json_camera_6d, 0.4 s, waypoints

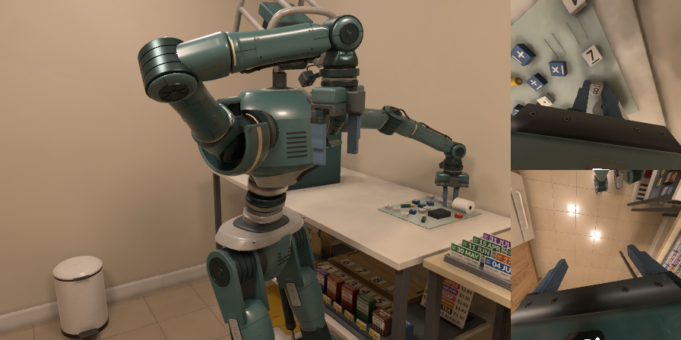R 151 -32 789, 2 97 24, 65 -20 73, 110. L 746 129 1641, 1 97 24, 97 4 -23, 23. Base. Camera 562, -2 -97 -24
{"right": {"position": [0.151, -0.032, 0.789], "rotation": [-0.761, -0.145, 0.633, 0.649, -0.197, 0.735], "gripper": 0.110}, "left": {"position": [0.746, 0.129, 1.641], "rotation": [0.236, -0.233, 0.943, 0.972, 0.042, -0.233], "gripper": 0.023}, "base": [0.000, 0.000, 0.000]}

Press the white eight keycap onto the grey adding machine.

{"right": {"position": [0.151, -0.032, 0.789], "rotation": [-0.761, -0.145, 0.633, 0.649, -0.197, 0.735], "gripper": 0.110}, "left": {"position": [0.746, 0.125, 1.640], "rotation": [0.236, -0.233, 0.943, 0.972, 0.042, -0.233], "gripper": 0.012}, "base": [0.000, 0.000, 0.000]}
